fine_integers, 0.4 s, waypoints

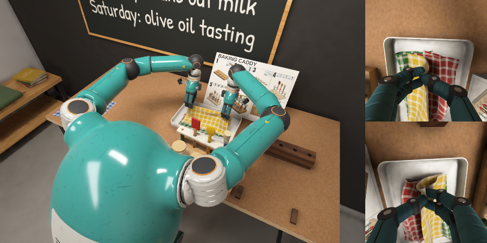R 568 -130 92, -13 1 -99, -99 -4 13, 0, tips 0 -6 141, 12 6 144, -12 3 145. L 560 63 90, -12 1 -99, 99 3 -12, 0, tips 0 -1 143, 12 -10 145, -12 -12 145. Base. Camera -201 -322 828, 61 35 -71, 50 -87 0
56766,-13016,9204,21991,-21192,-1468,0,0,-643,14144,1152,576,14384,-1151,319,14474,56002,6316,8969,-21250,-21841,1222,0,0,-81,14255,1151,-1037,14495,-1152,-1164,14462,0,0,0

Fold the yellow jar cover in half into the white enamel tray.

57733,-12991,7849,22037,-21248,-1349,0,0,1151,13091,1151,-761,13660,-1151,-1512,13522,56949,6343,7706,-21254,-21856,1197,0,0,-2209,12726,1151,790,13576,-1152,677,13599,-26,96,0
